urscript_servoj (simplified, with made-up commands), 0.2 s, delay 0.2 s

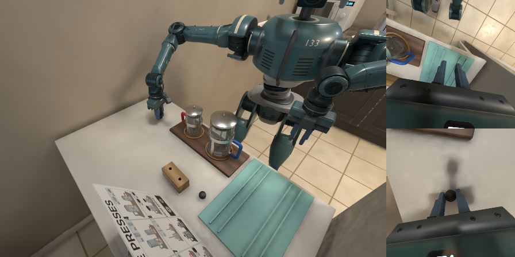R joints 80 85 -106 99 -95 65 -83, 362 -482 827, 0 0 -100, 99 14 0, 26. L joints 126 38 -124 126 -71 67 -107, 349 141 1000, -1 0 -100, 4 100 0, 22. Torso joints 404. Base. Camera 873 79 1424, -60 -41 -68, -56 83 0
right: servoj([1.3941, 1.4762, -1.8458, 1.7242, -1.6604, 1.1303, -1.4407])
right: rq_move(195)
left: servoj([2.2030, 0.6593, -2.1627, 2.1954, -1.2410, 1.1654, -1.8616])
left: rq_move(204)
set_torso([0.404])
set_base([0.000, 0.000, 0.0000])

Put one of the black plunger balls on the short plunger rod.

right: servoj([1.4976, 1.5240, -1.7098, 1.9164, -1.6498, 1.3734, -1.8114])
right: rq_move(214)
